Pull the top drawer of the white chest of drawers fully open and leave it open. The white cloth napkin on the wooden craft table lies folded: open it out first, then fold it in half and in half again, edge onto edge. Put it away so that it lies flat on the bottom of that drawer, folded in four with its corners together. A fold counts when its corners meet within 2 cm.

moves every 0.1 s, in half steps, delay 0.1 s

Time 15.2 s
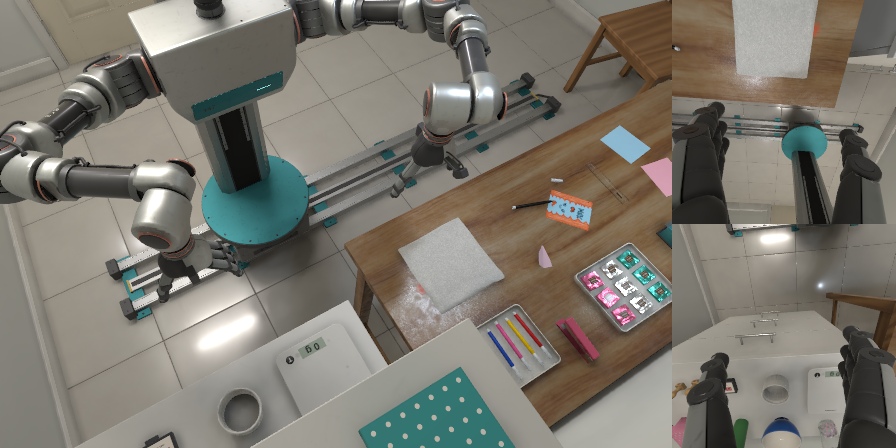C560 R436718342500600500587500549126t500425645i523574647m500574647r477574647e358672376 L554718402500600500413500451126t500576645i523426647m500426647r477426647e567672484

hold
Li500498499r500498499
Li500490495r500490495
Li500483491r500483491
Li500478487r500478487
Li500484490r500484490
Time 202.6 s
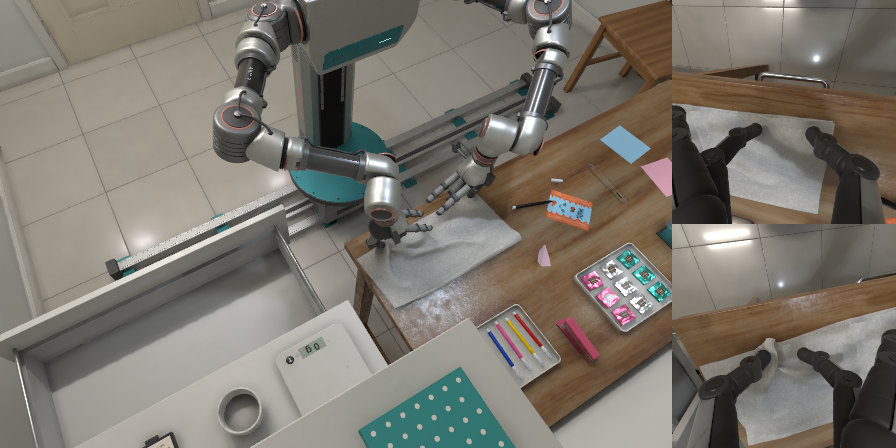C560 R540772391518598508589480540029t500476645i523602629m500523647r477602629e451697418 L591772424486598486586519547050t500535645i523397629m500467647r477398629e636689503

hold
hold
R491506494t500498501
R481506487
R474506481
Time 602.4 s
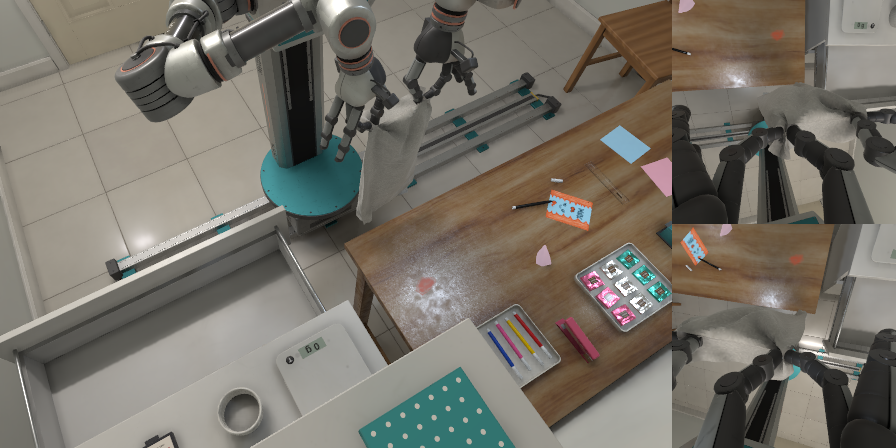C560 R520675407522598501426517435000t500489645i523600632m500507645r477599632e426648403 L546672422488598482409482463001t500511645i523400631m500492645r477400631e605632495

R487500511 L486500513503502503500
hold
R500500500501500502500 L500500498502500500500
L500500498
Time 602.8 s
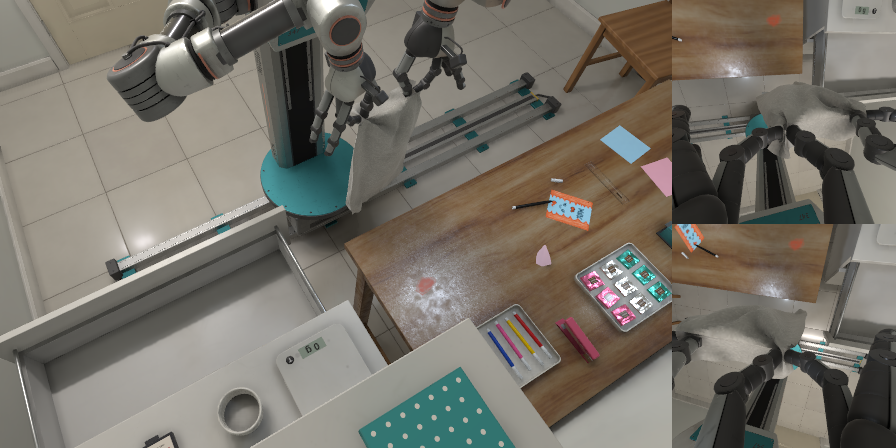C560 R516675410520598505426518435000t500489645i523600632m500507645r477599632e424648403 L543672425485598486409481463001t500511645i523400631m500492645r477400631e605632495

hold
hold
hold
hold
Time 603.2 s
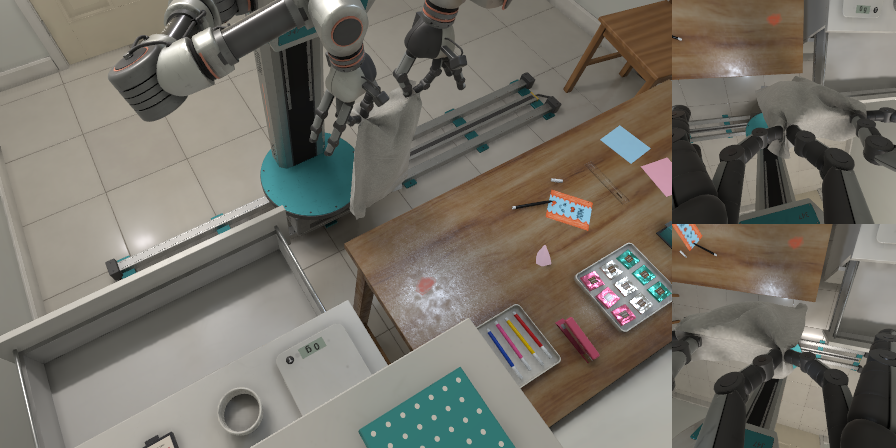C560 R516675410519598505426518435000t500489645i523600632m500507645r477599632e424648403 L543672425485598486409481463001t500511645i523400631m500492645r477400631e604632494

B500497500
B500492500
B500484500
B500475500
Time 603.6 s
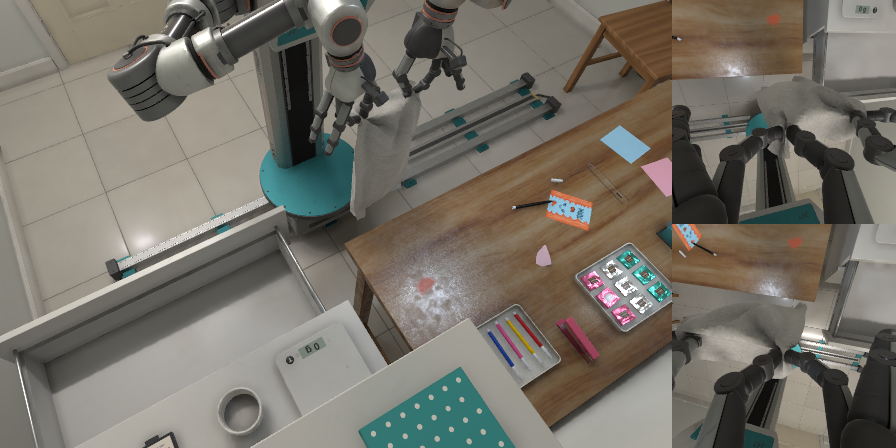C560 R515675410519598505426518435000t500489645i523600632m500507645r477599632e423648402 L542672424485598486409481463001t500511645i523400631m500492645r477400631e603632494

B500467500
B499461500
B499455500
B500449500
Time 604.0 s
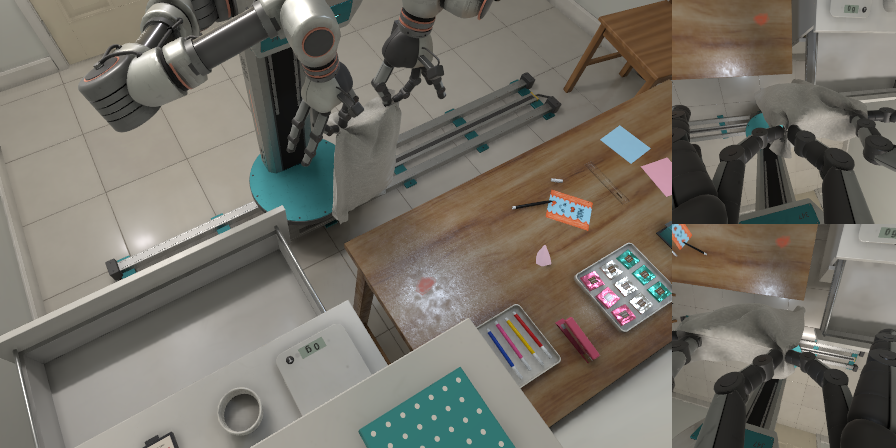C560 R505675404519598505426518435000t500489645i523600632m500507645r477599632e411648396 L532672419485598486409481463001t500511645i523400631m500492645r477400631e591632487

B500443500
B500439500
B499435500
B499432500
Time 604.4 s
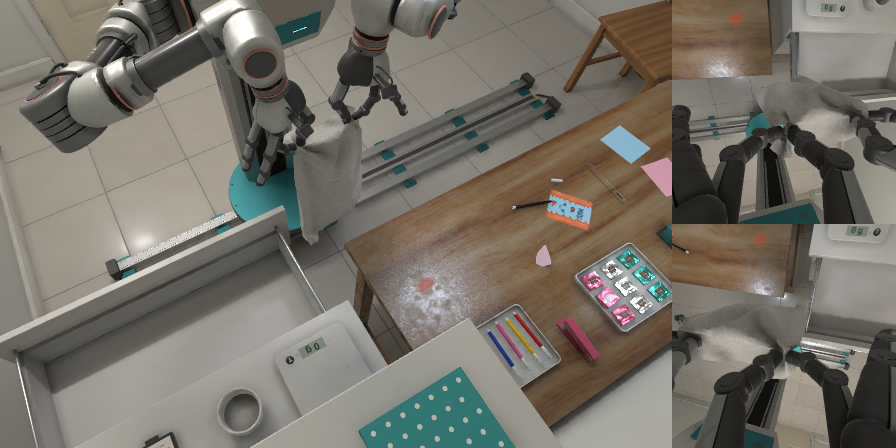C560 R482675391519598505426518435000t500489645i523600632m500507645r477599632e390648384 L509672405485598486409481463001t500511645i523400631m500492645r477400631e570632475

B500431500
B500430500
B499430500
B499431500
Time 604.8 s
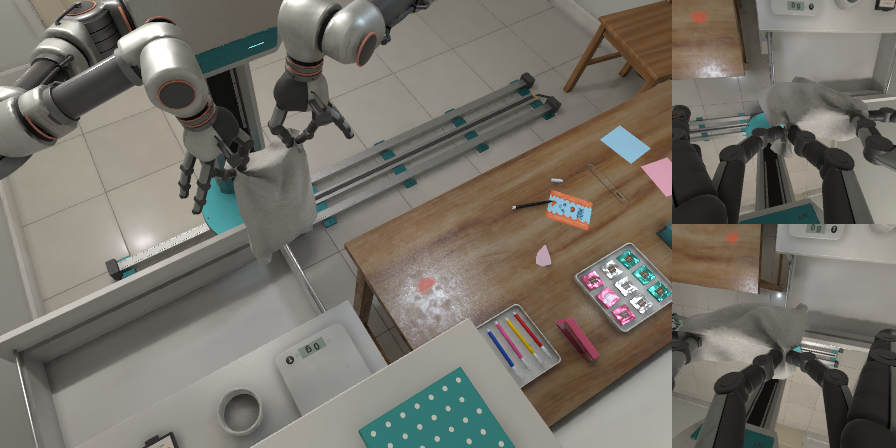C560 R455675376519598505426518435000t500489645i523600632m500507645r477599632e364648369 L482672391485598486409481463001t500511645i523400631m500492645r477400631e544632460

B500433499
B500436499
B499440500
B499444500
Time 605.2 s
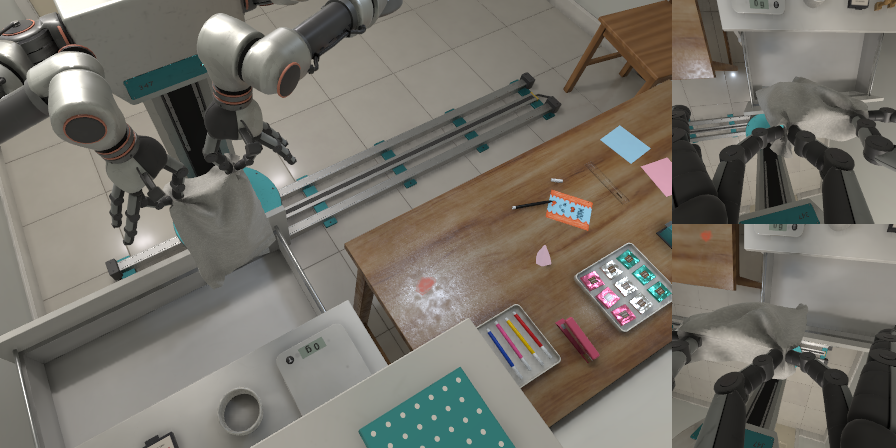C560 R429675361519598505426518435000t500489645i523600632m500507645r477599632e337648355 L456672376485598486409481463001t500511645i523400631m500492645r477400631e518632446

B500449500
B500456500
B500463500
B500469500
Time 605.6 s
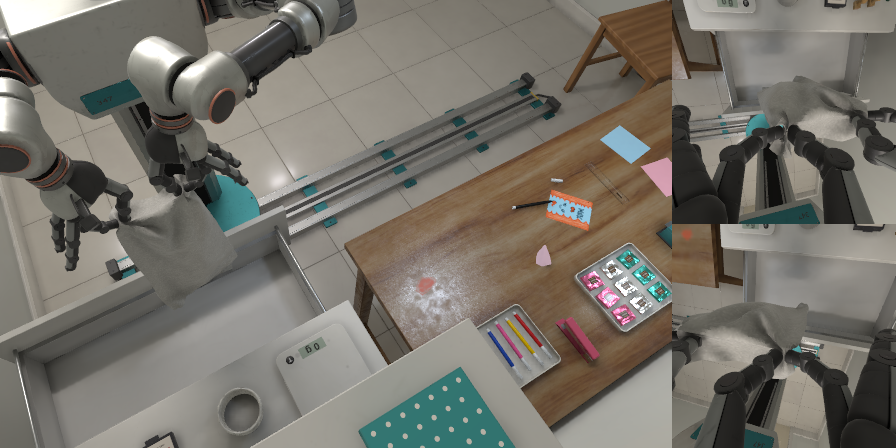C560 R409675350519598505426518435000t500489645i523600632m500507645r477599632e318648344 L436672365486598486409481463001t500511645i523400631m500492645r477400631e498632435

B500477500
B500485500
B500493500
hold
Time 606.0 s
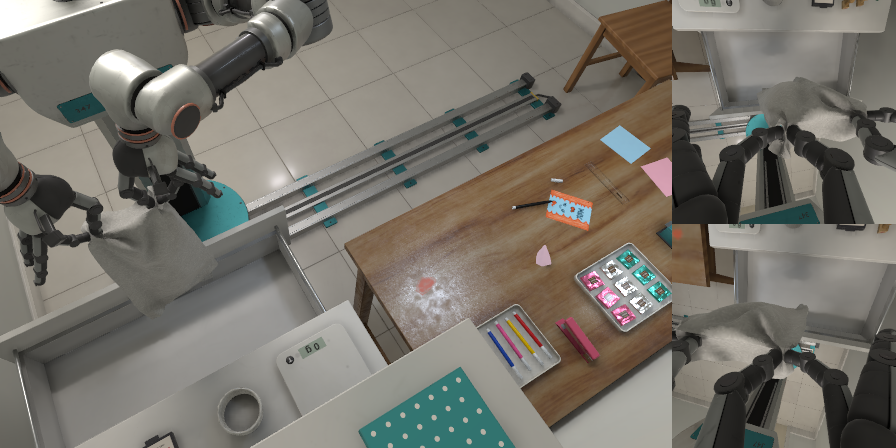C560 R399675345519598506426518435000t500489645i523600632m500507645r477599632e308648338 L426672360486598487409481463001t500511645i523400631m500492645r477400631e488632430

hold
hold
hold
hold
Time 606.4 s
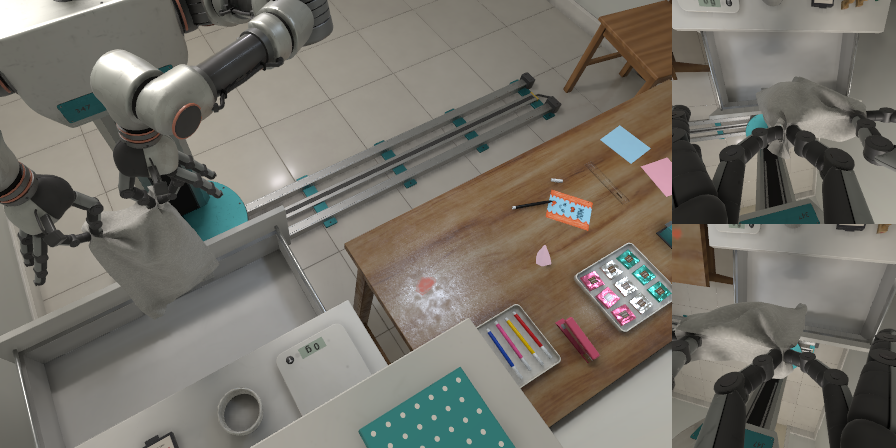C560 R400675345519598505426518435000t500489645i523600632m500507645r477599632e308648338 L427672360485598486409481463001t500511645i523400631m500492645r477400631e488632430

hold
hold
R502504500 L502504500
R500514500e500514500 L500514500e500514500
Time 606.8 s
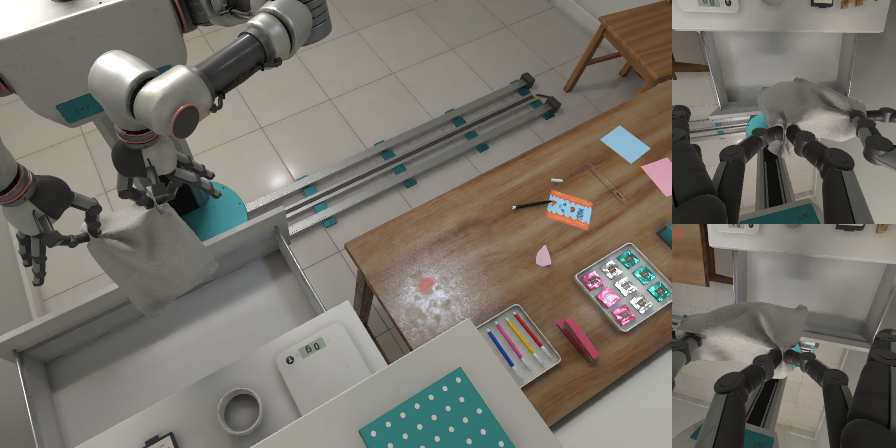C560 R400675345519598505426518435000t500489645i523600632m500507645r477599632e308648338 L426672360485598486409481463001t500511645i523400631m500492645r477400631e488632429

R500528500e500530500 L500528500e500530500
R500542500e500540500 L500542500e500540500
R500550498e498546500 L500550498e502546500
R500552500e498548500 L500552500e502548499
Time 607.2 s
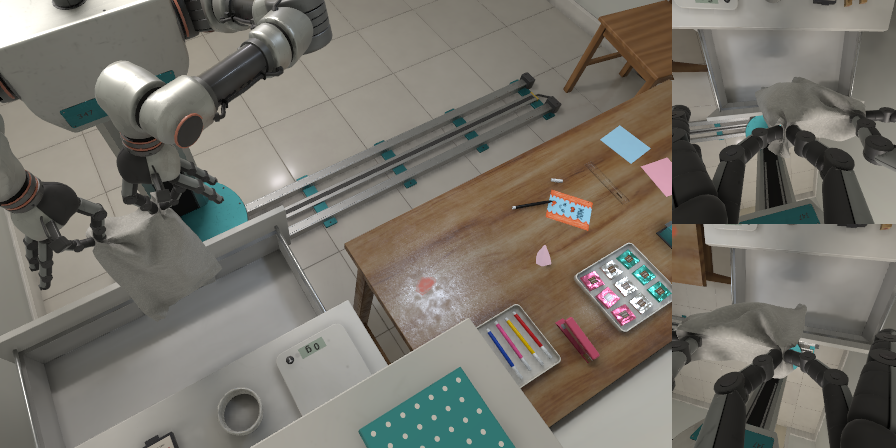C560 R400681345519598505426518435000t500489645i523600632m500507645r477599632e308653338 L426678360485598486409481463001t500511645i523400631m500492645r477400631e488637429

R500542500e500542500 L500542500e500542500
R500540500e500540500 L500540500e500540500
R500540500e500540500 L500540500e500540500
R500540500e500540500 L500540500e500540500
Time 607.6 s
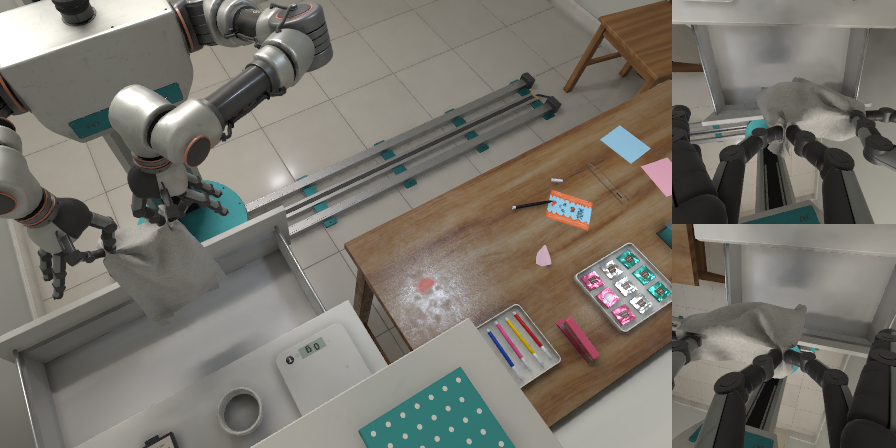C560 R400691345519598505426518435000t500489645i523600632m500507645r477599632e308663338 L427688360485598486409481463001t500511645i523400631m500492645r477400631e488647429

R500538500e500540500 L500538500e500540500
R500538500e500540500 L500538500e500540500
R500538500e500540500 L500540500e500540500
R500540500e500540500 L500540500e500540500
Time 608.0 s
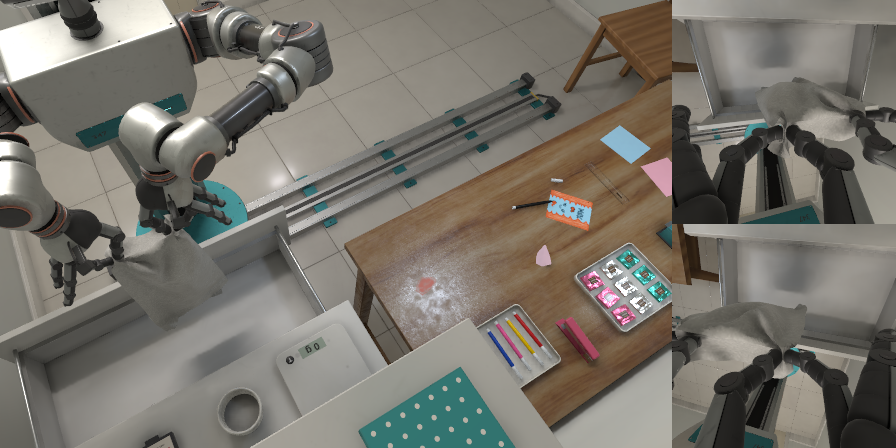C560 R400700345519598505426518435000t500489645i523600632m500507645r477599632e308672338 L427697360485598486409481463001t500511645i523400631m500492645r477400631e489656429

R500534500e500536500 L500534500e498536500
R500522500e501528502 L500522500e496530501
hold
R500502502
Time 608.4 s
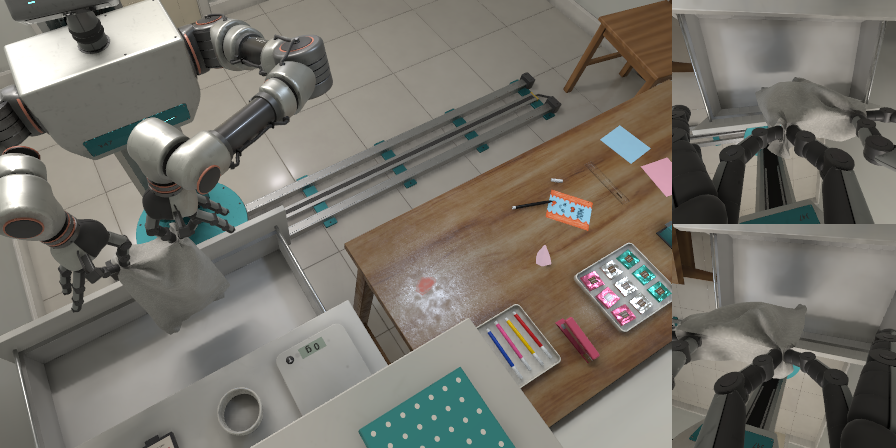C560 R400707345519598505426518435000t500489645i523600632m500507645r477599632e308680338 L427704359485598486409481463001t500511645i523400631m500492645r477400631e488664429

L500500502
hold
hold
hold
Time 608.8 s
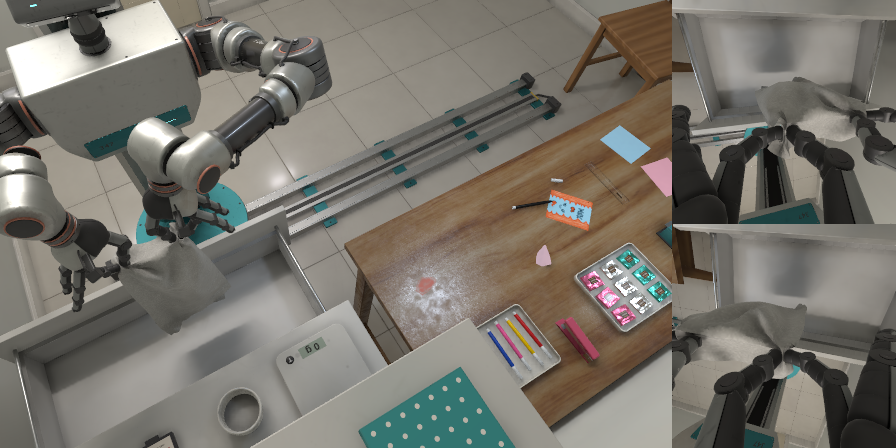C560 R400707345519598505426518435000t500489645i523600632m500507645r477599632e308680338 L427704360485598486409481463001t500511645i523400631m500492645r477400631e488664429

hold
hold
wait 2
R496508509505500503500 L496510509505500503500
R491516518511500507500 L491520518511500505500
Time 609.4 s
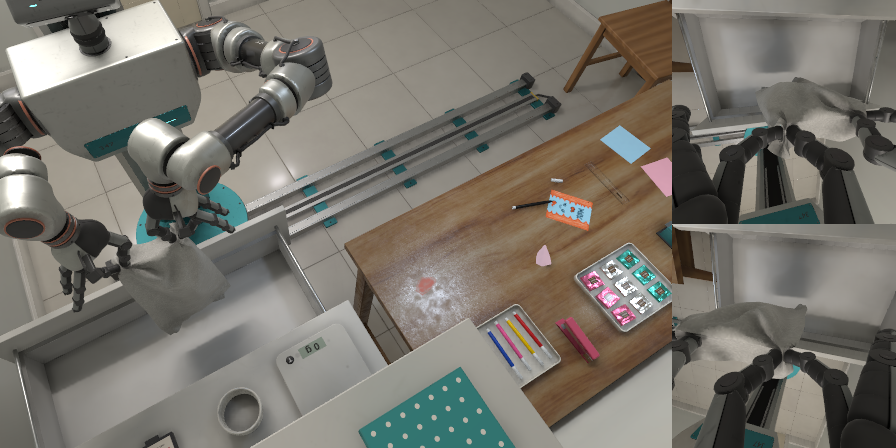C560 R400708345519598505426518435000t500489645i523600632m500507645r477599632e308680338 L427704360485598486409481463001t500511645i523400631m500492645r477400631e488664429

R489520520515500508500 L488526522515500508500
R488520522515500508500e496498501 L488528522515500508500
R488520522515500508500e493486504 L488526522515500508500
R490520522515500508500e493492502 L488526524515500508500
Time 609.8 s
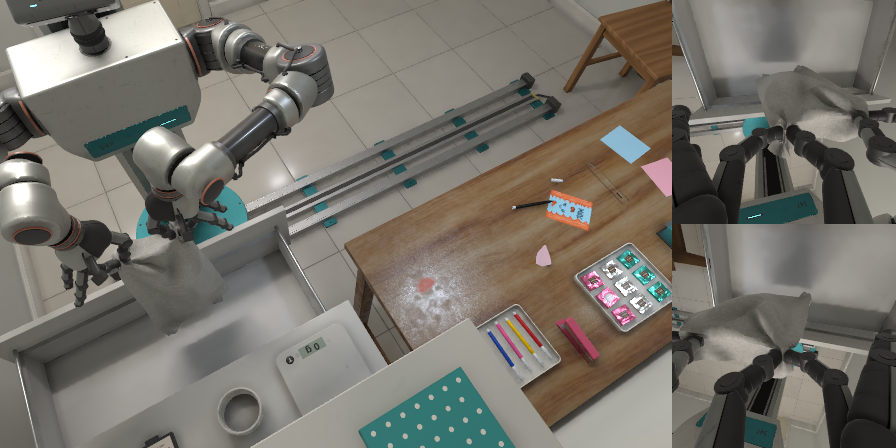C560 R397712350514598515425520437000t500489645i523600632m500507645r477599632e308681338 L424709364480598496410480461001t500511645i523400631m500492645r477400631e489668428

R488520522515500508500 L488526524515500508500
R488520522514500510500 L488528522517500508500
R488520522514500510500 L488528522517500508500
R491520520515500508500 L490524522513500505500
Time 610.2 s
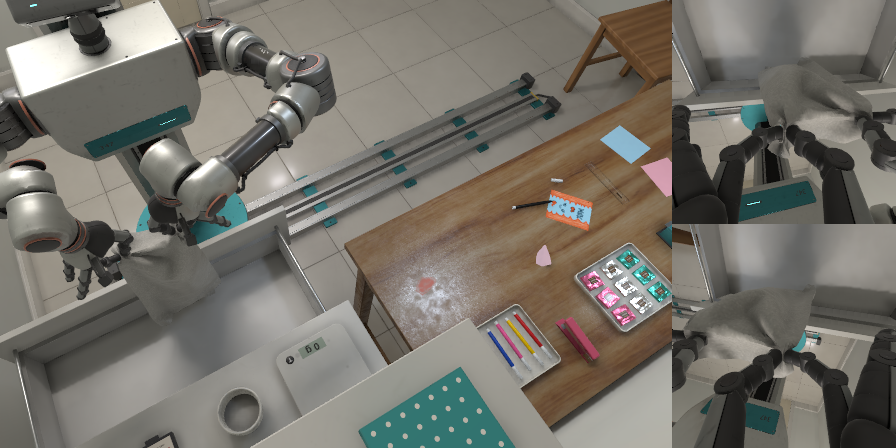C560 R395716355508597525423522440000t500489645i523600632m500507645r477599632e307681338 L421715370474596507411479459001t500511645i523400631m500492645r477400631e491673427

R491518518511500507500 L491520518511500505500
R492512515509500504500 L492516515509500504500
R496506507 L496510507505500503500
R500502502
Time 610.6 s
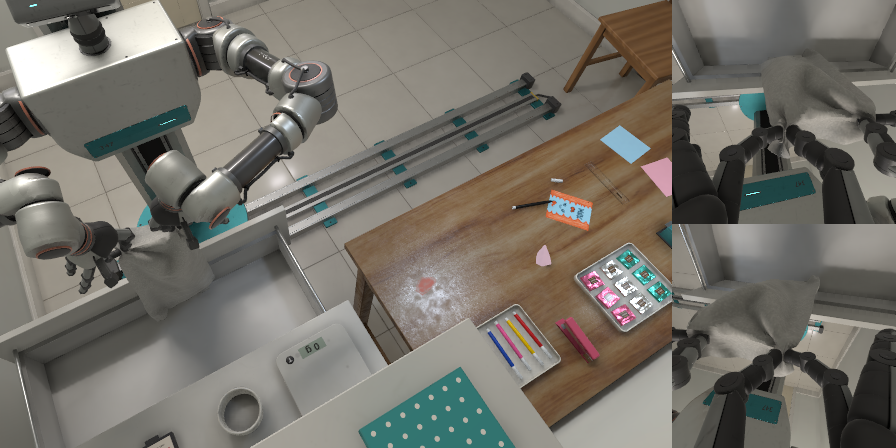C560 R393719359503595532422523441000t500489645i523600632m500507645r477599632e307683338 L419719373471595514412479457001t500511645i523400631m500492645r477400631e491677426

hold
hold
hold
hold
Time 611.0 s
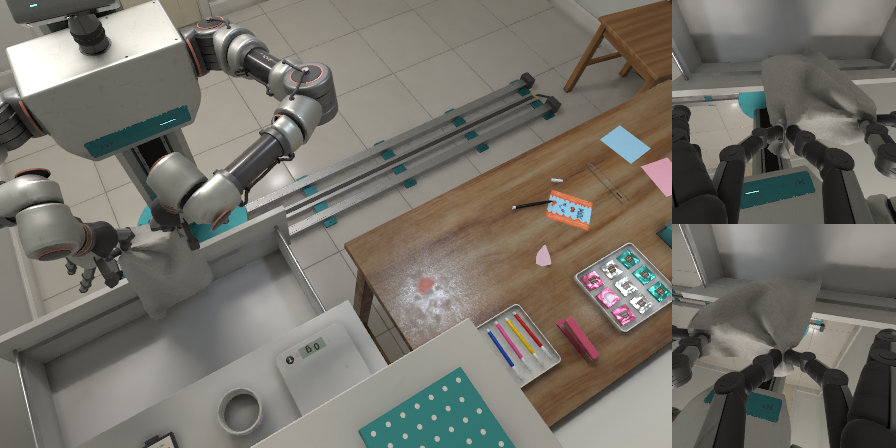C560 R392720359503594534422524442000t500489645i523600632m500507645r477599632e307683338 L419720374470594516412479456001t500511645i523400631m500492645r477400631e492678426

R502500500 L501500502
hold
L502500500
hold
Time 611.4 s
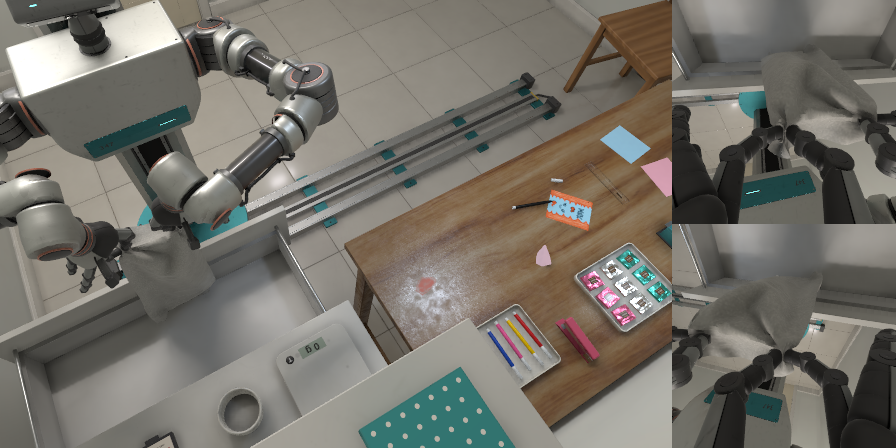C560 R393720359503594534422524442000t500489645i523600632m500507645r477599632e307683338 L419720374470594515412479457001t500511645i523400631m500492645r477400631e492678426

hold
hold
hold
hold
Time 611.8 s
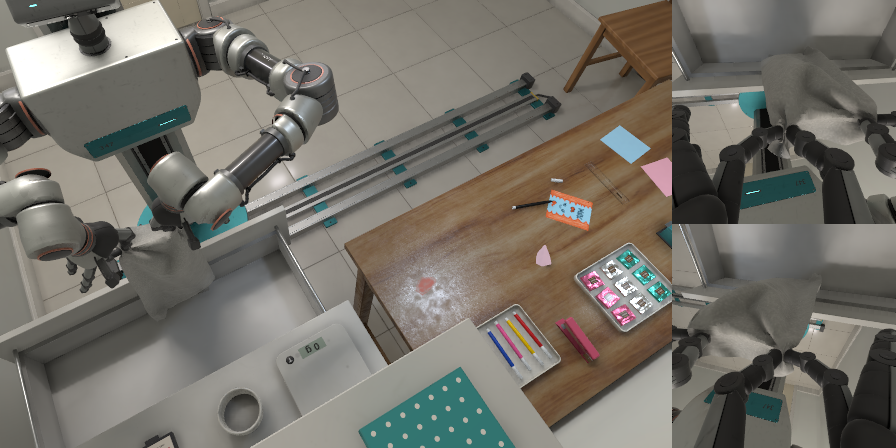C560 R393720359503594534422524442000t500489645i523600632m500507645r477599632e307683338 L419720374470594515412479457001t500511645i523400631m500492645r477400631e492678426

R513520481498500500500 L513518481498500500500
R526540461496500499500 L526538461497500497500
R535552449493500496500 L536550447493500496500
R536556445489500493500 L539554444489500495500
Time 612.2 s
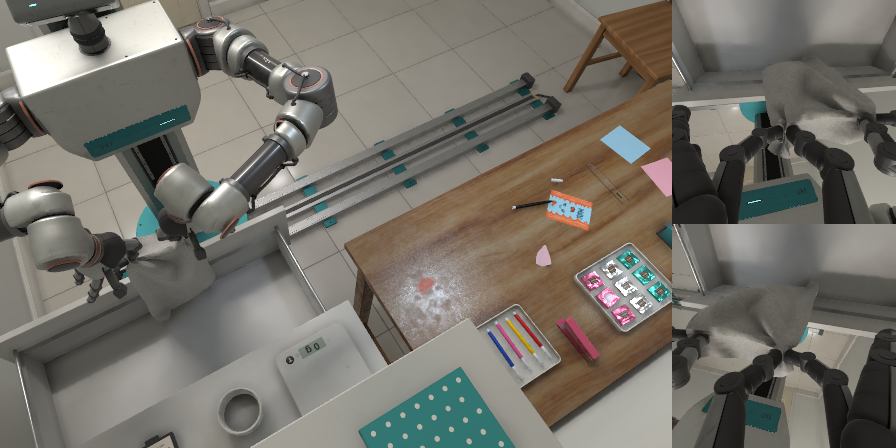C560 R396725354503595532422523441000t500489645i523600632m500507645r477599632e310685337 L423725369471595514412479457001t500511645i523400631m500492645r477400631e492680425

R535558449484500490500 L536554447482500491500
R533558450478502488500 L533554448476498488500
R531556450475502486500 L531552450475498486500e503502503
R530556452473500483500 L528552451473500485500
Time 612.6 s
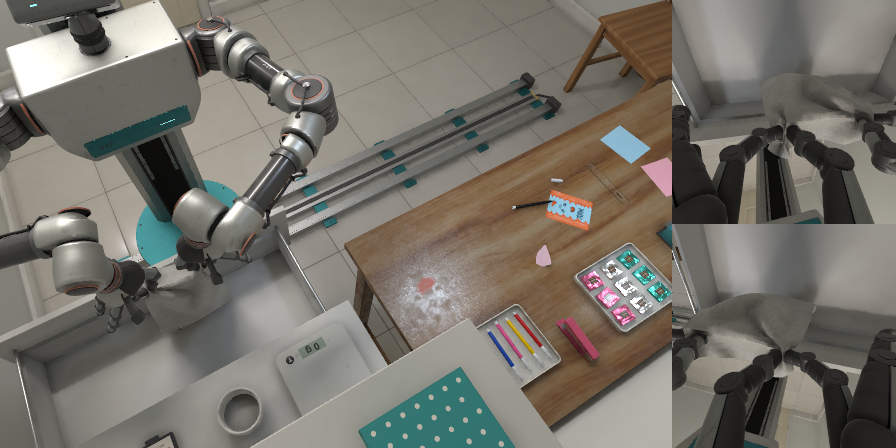C560 R404738342510597520424521439000t500489645i523600632m500507645r477599632e313692336 L431738357478597501411480459001t500511645i523400631m500492645r477400631e492685424

R528554455471500483500 L526548455471500485500
R525552457471500485500 L525546459471500485500
R523550458471502485500 L524546461473498485500
R522548460471502485500e490526500 L522546460473498485500
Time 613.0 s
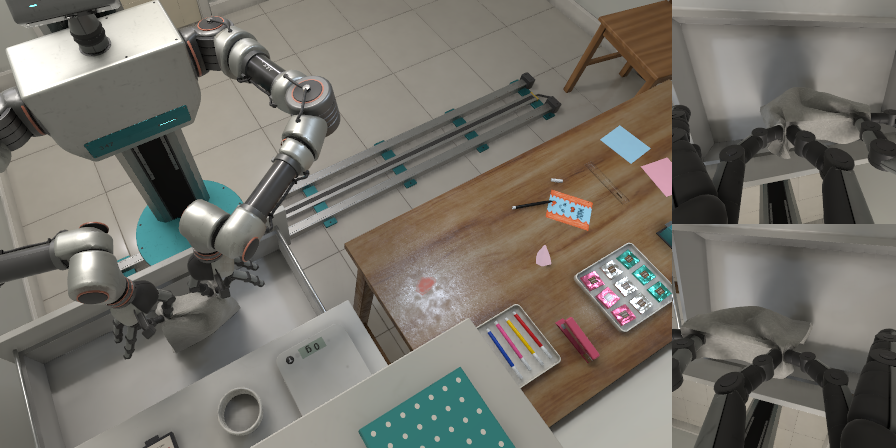C560 R411750332521598501426517434000t500489645i523600632m500507645r477599632e313698335 L437748347489598481409483463001t500511645i523400631m500492645r477400631e493686425

R522550460471502485500e492528500 L522546460473500485500e500502500
R522550460473502485500e496534501 L522544460473500485500e497508495
R522548462475502486500 L520542462477498486500
R521546464478502488500 L519542464478498488500
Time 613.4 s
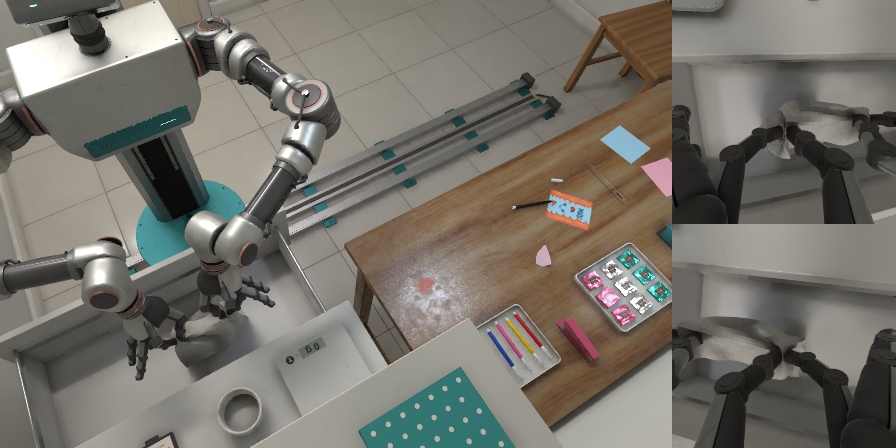C560 R415759324530594483427512433000t500489645i523600632m500507645r477599632e312705335 L442757339499594465407486466001t500511645i523400631m500492645r477400631e493688424

R518542467482502489500 L516542467482498489500
R515536471485502492500 L515536473487498493500
R512530476489502493500 L512528476491500494500
R511524482491502494500 L511522482493500496500
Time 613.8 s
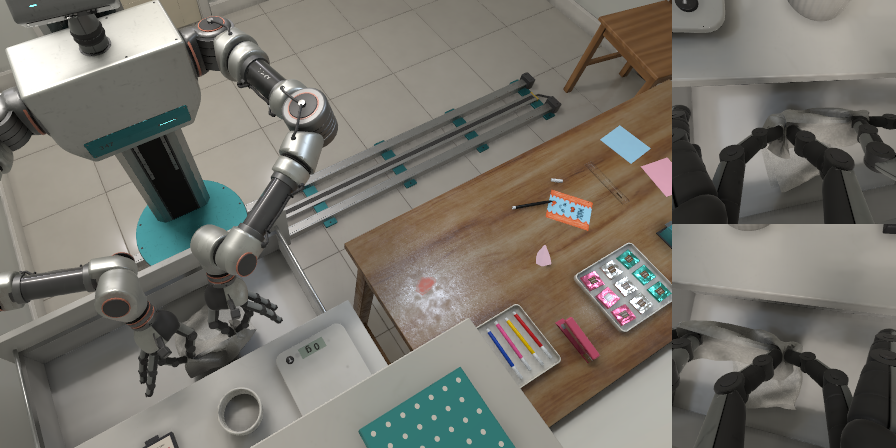C560 R419768316536589471427508432000t500489645i523600632m500507645r477599632e313712336 L446766331506588453407488466001t500511645i523400631m500492645r477400631e491692422

R506512491 L504514491495500497500
R501504496
hold
hold
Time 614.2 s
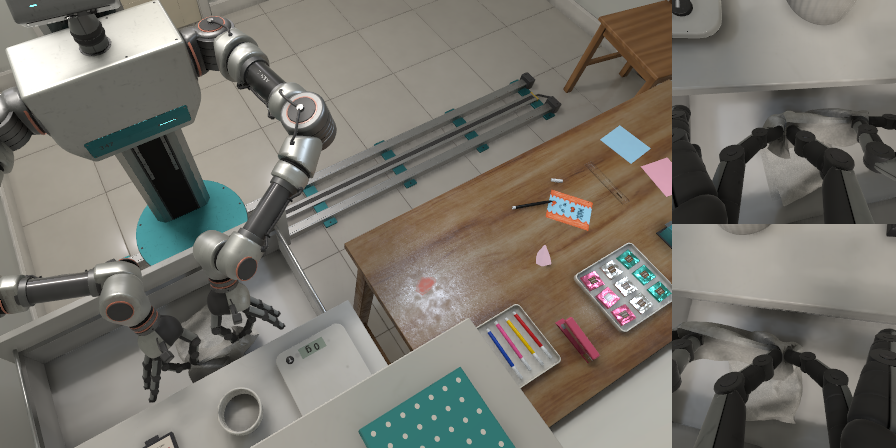C560 R421772314538586467426507433000t500489645i523600632m500507645r477599632e313715336 L448769328508586450406490467001t500511645i523400631m500492645r477400631e490693421

hold
hold
R498478510501500502500 L498478508503500503500
R496454517505500503500e499464496 L496454516505500503500
R492436523509498504500 L494434523507500504500
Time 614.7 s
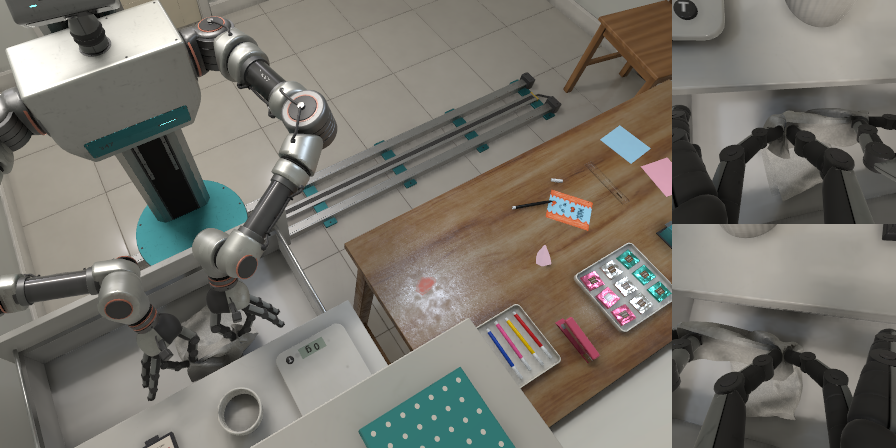C560 R421769315537587468426507433000t500489645i523600632m500507645r477599632e313715336 L447766329507587451406489467001t500511645i523400631m500492645r477400631e490692422

R491426527511498505500 L493426527511500507500
R491420527511498505500 L493424529511500507500
R493420527511498507500 L493422529511502507500
R493420529511500507500e506446499 L492420531511502507500e508482510
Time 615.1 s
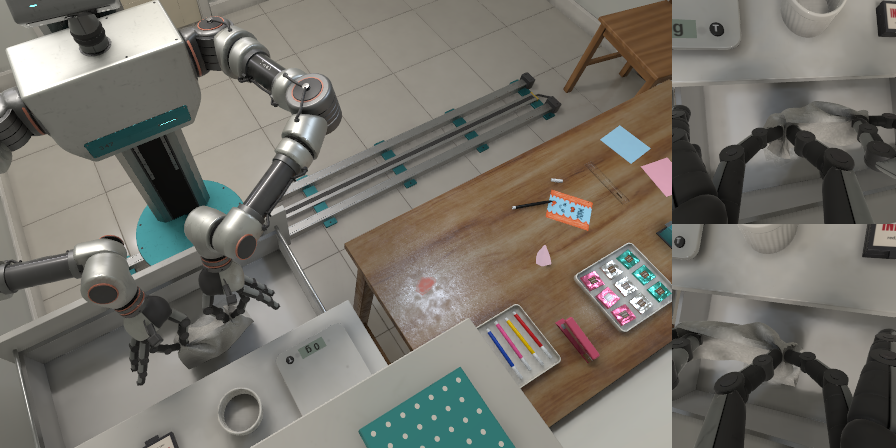C560 R419752321535590475427510433000t500489645i523600632m500507645r477599632e312705335 L446750336503590457407487466001t500511645i523400631m500492645r477400631e493685425

R494420533511500507500e506446501 L490422533511500507500e504458517
R491422535511498505500e503450503 L492424533511500507500
R491424537511498505500 L491422535509502504500
R491424537509500504500 L491426537509502504500
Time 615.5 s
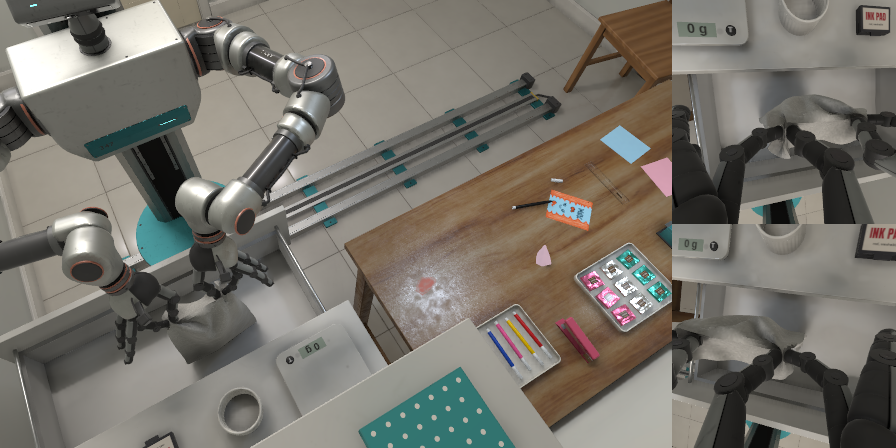C560 R417735328532593483427512433000t500489645i523600632m500507645r477599632e313694336 L443732343498593464407485466001t500511645i523400631m500492645r477400631e494676429

R493426537509500506500 L492426539509500506500
R492426539509498506500 L492426539509500506500
R492426541509498504500 L490426541511500505500
R492426541509500504500 L490428541511500505500
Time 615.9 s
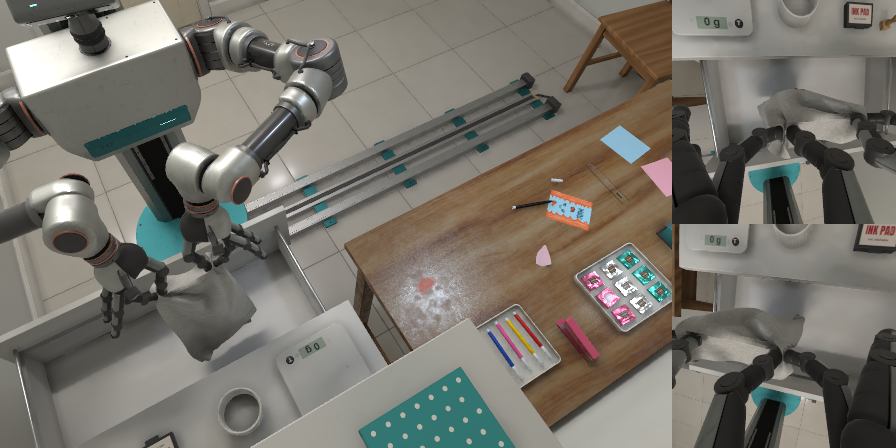C560 R415719337528595489427514433000t500489645i523600632m500507645r477599632e315685337 L441716352495595470408484465001t500511645i523400631m500492645r477400631e496669434

R490426539509500504500e511448513 L490426539509500504500
R493426537507498504500e509448515 L492426539507502504500
R493426537505498503500e513456514 L493426537
R494430533 L494430533
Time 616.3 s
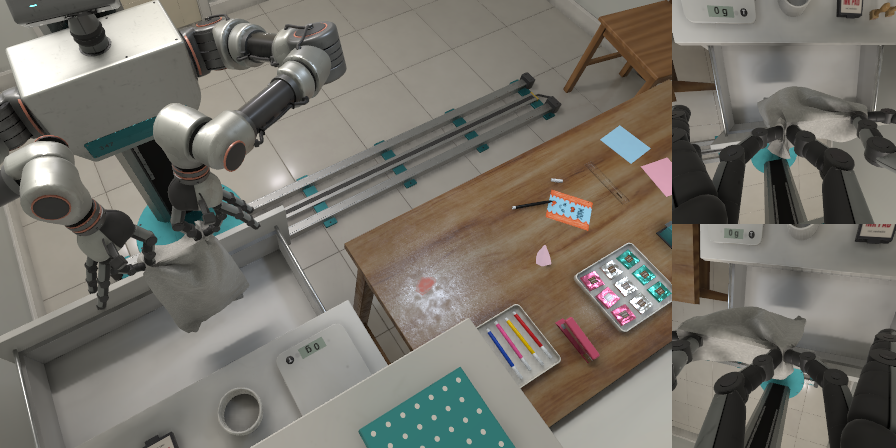C560 R413705345526596494427515434000t500489645i523600632m500507645r477599632e316674339 L439702360492597475408483464001t500511645i523400631m500492645r477400631e495662438

R495436530 L495438530
R496444524498500500500 L496446524500500500500
R499452520 L497452520498500500500
R498462516498500500500e498464516 L498462516
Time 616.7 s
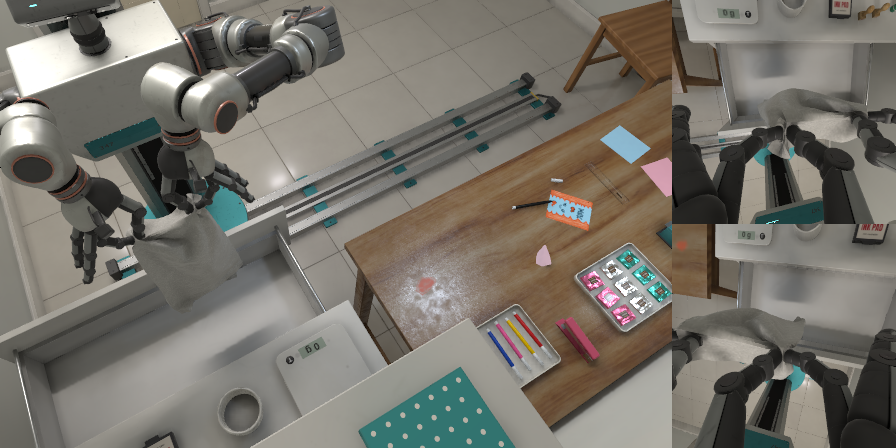C560 R411689352526596494427515434000t500489645i523600632m500507645r477599632e318666342 L438686367492596475408483465001t500511645i523400631m500492645r477400631e494656442

R499470512e491458520 L499470512499500498500
R499484506e493472513 L499484506
hold
hold
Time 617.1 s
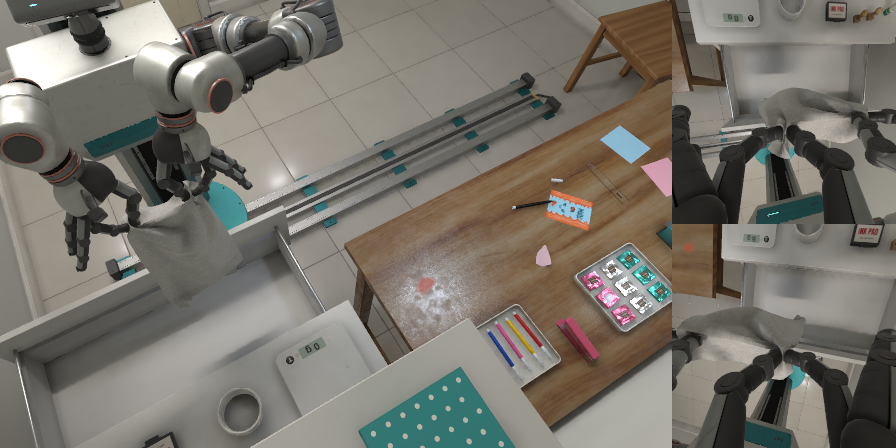C560 R411684355526596493427515433000t500489645i523600632m500507645r477599632e317659346 L438681369493596474408484465001t500511645i523400631m500492645r477400631e493653444

hold
hold
hold
R500498500
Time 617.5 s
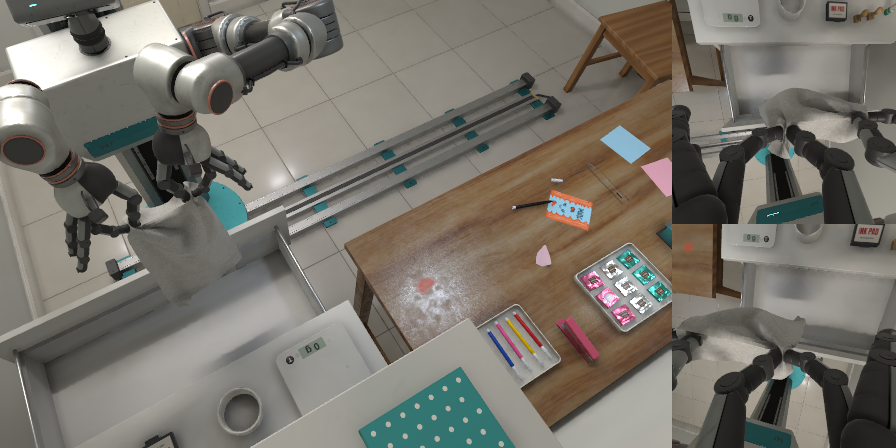C560 R411684354526596493427515433000t500489645i523600632m500507645r477599632e317659345 L438681369493596474408484465001t500511645i523400631m500492645r477400631e493653444

L500500500
hold
hold
hold
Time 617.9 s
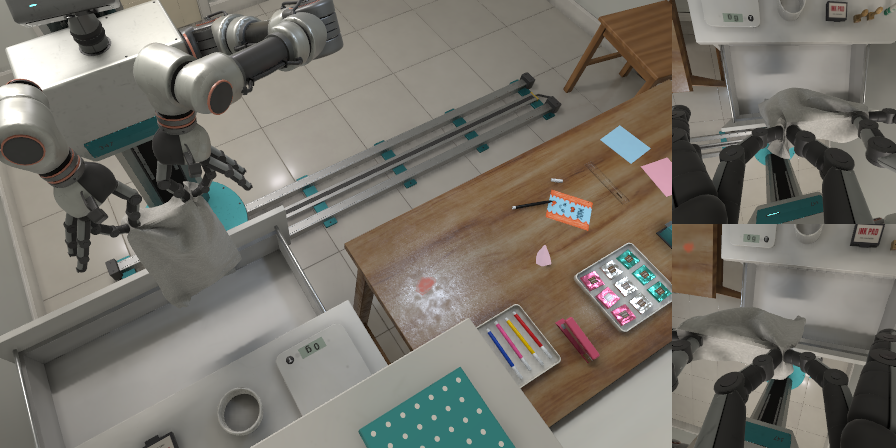C560 R411684354526596493427515433000t500489645i523600632m500507645r477599632e317659345 L438681369493596474408484465001t500511645i523400631m500492645r477400631e493653444

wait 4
B500504500
B500510500
R503500503498500500500 B500518500
R505500503 B500526500
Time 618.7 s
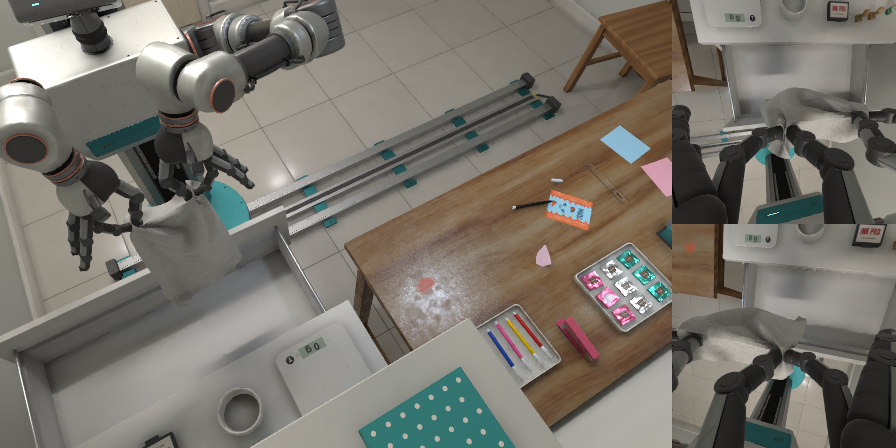C560 R413684355526596493427515433000t500489645i523600632m500507645r477599632e319659346 L440681370493596474408484465001t500511645i523400631m500492645r477400631e495653445

B500534500
B500542501
B500548501
B500553500
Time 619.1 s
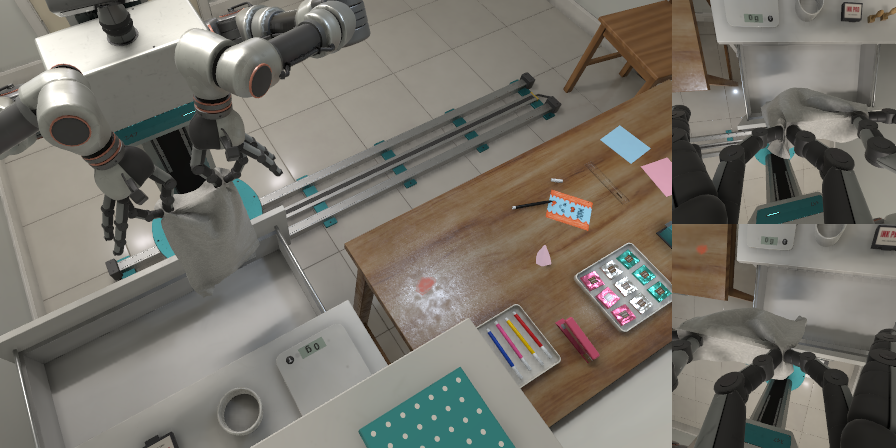C560 R427684363526596493427515433000t500489645i523600632m500507645r477599632e331659353 L454681378493596474408484465001t500511645i523400631m500492645r477400631e507653452

B501558500
B501562500
B500566501
B500568501
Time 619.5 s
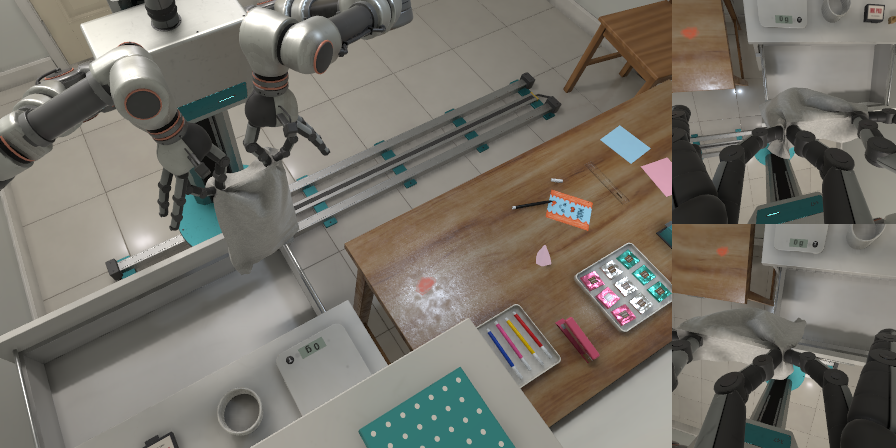C560 R450684376526596493427515433000t500489645i523600632m500507645r477599632e353659366 L477681391493596474408484465001t500511645i523400631m500492645r477400631e529653464

B501570500
B501570500
B500570500
B501568501
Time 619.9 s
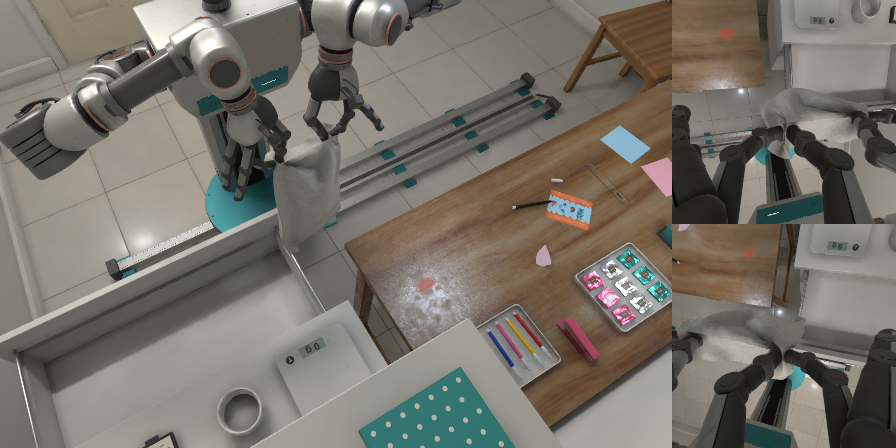C560 R478684391526596493427515433000t500489645i523600632m500507645r477599632e380659380 L504681406493596474408484464001t500511645i523400631m500492645r477400631e556653479

B501566501
B500562501
B501558500
B501553500
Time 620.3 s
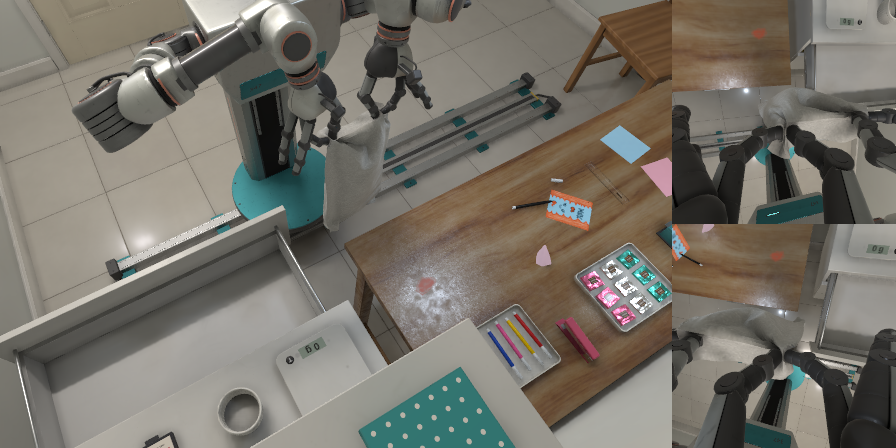C560 R503684406526596493427514433000t500489645i523600632m500507645r477599632e406659395 L530681421493596474408483464001t500511645i523400631m500492645r477400631e582653494

B500548500
B500541500
B501534500
B501526500
